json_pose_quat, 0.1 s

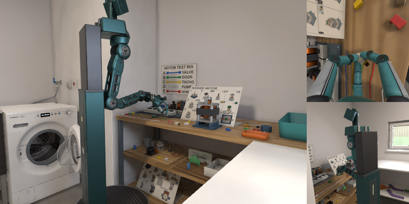R 445 -2 64, 62 -12 -78, -76 18 -63, 9, tips 0 -6 147, 14 8 152, -13 8 152. Base. Camera -374 -1225 296, 50 86 -10, 87 -50 0
{"arm": {"position": [0.445, -0.002, 0.064], "rotation": [0.218, -0.589, 0.736, -0.254], "gripper": 0.009, "thumb": [0.000, -0.006, 0.147], "index": [0.014, 0.008, 0.152], "middle": [-0.013, 0.008, 0.152]}, "base": [0.000, 0.000, 0.000]}

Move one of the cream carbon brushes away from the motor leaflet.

{"arm": {"gripper": 0.000, "index": [-0.001, 0.000, 0.143], "middle": [0.001, 0.000, 0.143]}}
